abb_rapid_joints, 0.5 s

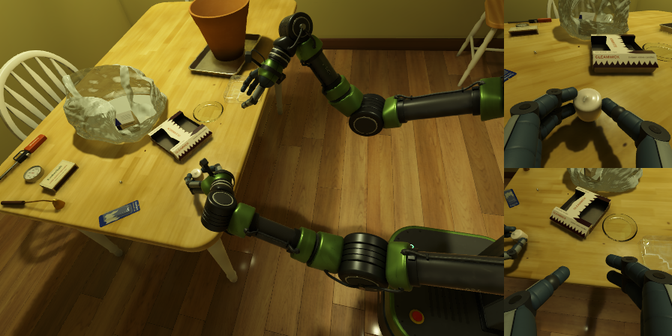R joints 10 59 86 -127 107 -92, 787 -226 911, 68 9 -73, 17 -99 3, 47, tips 0 -32 145, 12 31 147, -12 32 146. L joints -5 58 51 61 -77 39, 898 6 792, 80 -43 -42, -50 -86 -8, 29, tips 0 24 145, 12 -22 146, -12 -22 146. Torso joints 246. Camera 521 454 1473, 25 -57 -78, -96 -24 -13
T_ROB_R: MoveAbsJ [9.5,58.5,85.6,-127.1,107.4,-92.3], vmax, fine, tool0;
T_ROB_R: g_MoveTo 46.7;
T_ROB_R: Set_thumb [0.0,-32.5,145.5];
T_ROB_R: Set_index [11.5,31.1,146.9];
T_ROB_R: Set_middle [-11.5,31.6,146.4];
T_ROB_L: MoveAbsJ [-4.9,57.7,51.1,61.4,-77.0,39.3], vmax, fine, tool0;
T_ROB_L: g_MoveTo 28.9;
T_ROB_L: Set_thumb [0.0,24.2,144.7];
T_ROB_L: Set_index [11.5,-21.8,146.4];
T_ROB_L: Set_middle [-11.5,-21.8,146.4];
Set_torso [245.7];

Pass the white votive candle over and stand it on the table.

T_ROB_R: MoveAbsJ [9.5,58.5,85.5,-127.1,107.4,-92.4], vmax, fine, tool0;
T_ROB_R: g_MoveTo 46.8;
T_ROB_R: Set_thumb [0.0,-32.6,145.4];
T_ROB_R: Set_index [11.5,31.7,146.8];
T_ROB_R: Set_middle [-11.5,31.7,146.3];
T_ROB_L: MoveAbsJ [-4.8,56.4,50.1,61.8,-75.3,38.0], vmax, fine, tool0;
T_ROB_L: g_MoveTo 14.1;
T_ROB_L: Set_thumb [0.0,13.0,141.6];
T_ROB_L: Set_index [11.5,-13.6,144.2];
T_ROB_L: Set_middle [-11.5,-13.5,144.1];
